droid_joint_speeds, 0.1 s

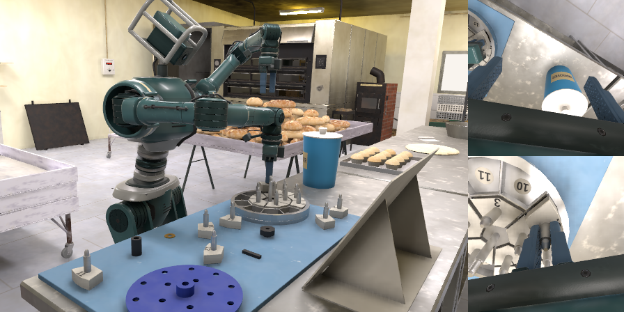R joints 93 15 -96 92 -87 85 -116, 440 -2 91, -1 0 -100, -22 98 0, 13. L joints 155 45 -121 104 135 -100 51, 356 217 375, 0 0 -100, 0 100 0, 110. Torso joints 478. Base. Camera 781 -1221 436, -35 91 -21, 93 37 3

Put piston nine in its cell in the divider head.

[-0.02, 0.01, -0.02, 0.02, -0.06, -0.05, 0.01, 1.00, 0.00, 0.00, 0.00, 0.00, 0.00, 0.00, 0.00, 0.00, 0.000, 0.000, 0.000, 0.00]
